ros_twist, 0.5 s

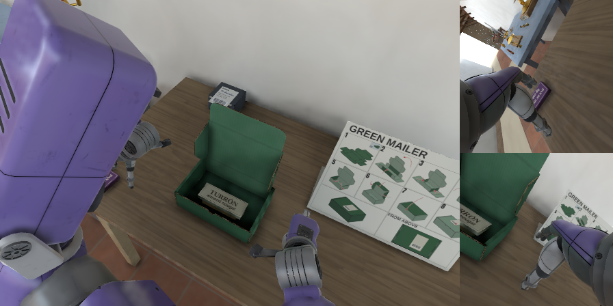R 486 -251 117, 17 5 -98, 95 25 18, 96, tips 15 -12 123, 24 104 125, 6 106 125, -10 40 66. L 319 246 89, -32 -2 -95, -8 -100 5, 96, tips 15 11 123, 24 -104 125, 7 -105 126, -10 -40 66. Base. Camera 143 -287 788, 51 38 -77, 66 -75 6

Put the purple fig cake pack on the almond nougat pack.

right_twist: {linear: {x: 0.000, y: 0.000, z: 0.000}, angular: {x: 0.00, y: 0.00, z: 0.00}}
right_gripper: {position: 0.096}
right_thumb: {thumb_x: 0.000, thumb_y: 0.000, thumb_z: 0.000}
right_index: {index_x: 0.000, index_y: 0.000, index_z: 0.000}
right_middle: {middle_x: 0.000, middle_y: 0.000, middle_z: 0.000}
right_ring: {ring_x: 0.000, ring_y: 0.000, ring_z: 0.000}
left_twist: {linear: {x: -0.036, y: 0.125, z: -0.034}, angular: {x: 0.07, y: 0.10, z: 0.43}}
left_gripper: {position: 0.096}
left_thumb: {thumb_x: 0.000, thumb_y: 0.000, thumb_z: 0.000}
left_index: {index_x: 0.000, index_y: 0.000, index_z: 0.000}
left_middle: {middle_x: 0.000, middle_y: 0.000, middle_z: 0.000}
left_ring: {ring_x: 0.000, ring_y: 0.000, ring_z: 0.000}
cmd_vel: {linear: {x: 0.000, y: 0.000}, angular: {z: 0.000}}
